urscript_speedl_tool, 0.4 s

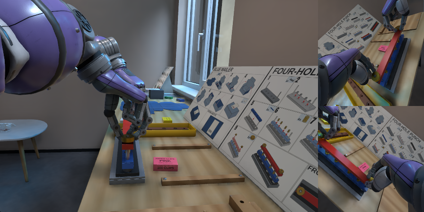R -64 140 411, 0 100 3, 94 -2 35, 12, tips 19 33 123, 23 55 123, 8 66 126, -10 43 55. L -87 137 626, 3 100 0, -88 3 48, 0, tips 9 -49 117, 24 -57 125, 6 -58 126, -10 -42 58. Base. Camera 247, 1 19 98, 100 -4 0

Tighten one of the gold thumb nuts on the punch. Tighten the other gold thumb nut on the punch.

speedl(in_tool([0.000, 0.000, 0.000, 0.00, 0.00, 0.00]), a=5) # right
rq_move(199) # right
set_thumb([-0.001, -0.021, 0.001]) # right
set_index([0.001, 0.023, 0.002]) # right
set_middle([0.000, 0.017, 0.000]) # right
set_ring([0.000, -0.001, 0.003]) # right
speedl(in_tool([0.000, 0.000, 0.000, 0.00, 0.00, 0.00]), a=5) # left
rq_move(114) # left
set_thumb([0.009, 0.062, 0.006]) # left
set_index([0.000, -0.034, 0.001]) # left
set_middle([0.001, -0.025, 0.001]) # left
set_ring([0.000, 0.005, 0.015]) # left
set_base([-0.001, 0.000, 0.001])
